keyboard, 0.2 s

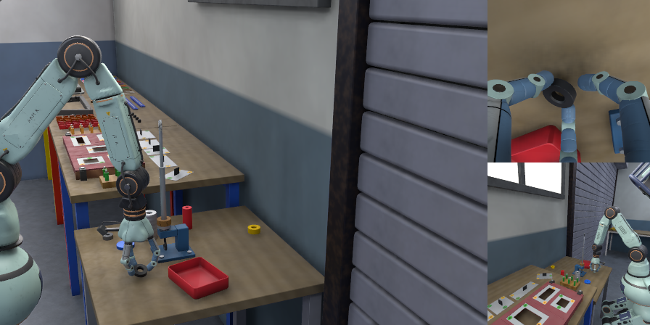R -294 727 1384, 0 100 0, 40 0 92, 37, tips 0 -28 147, 18 10 145, -26 15 147. Base. Camera 753, 0 29 96, 100 0 0

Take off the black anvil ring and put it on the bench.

> f10 x15 middle -1 1 0
